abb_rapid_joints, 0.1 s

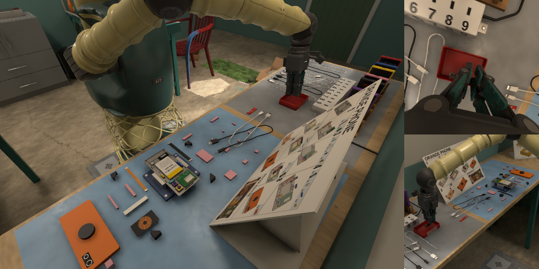R joints 122 -7 67 82 -63 -70 79, 689 317 65, 17 -1 -99, 1 -100 1, 8. Torso joints 419. Base. Camera 947 -449 480, -53 52 -67, 70 71 -1
MoveAbsJ [121.9,-7.2,66.9,82.0,-62.9,-70.1,79.2], vmax, fine, tool0;
g_MoveTo 7.8;
Set_torso [418.5];
Set_base [0.0,0.0,0.0];

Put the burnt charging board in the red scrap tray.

MoveAbsJ [121.7,-8.5,66.6,80.4,-62.9,-69.7,79.0], vmax, fine, tool0;
g_MoveTo 0.0;
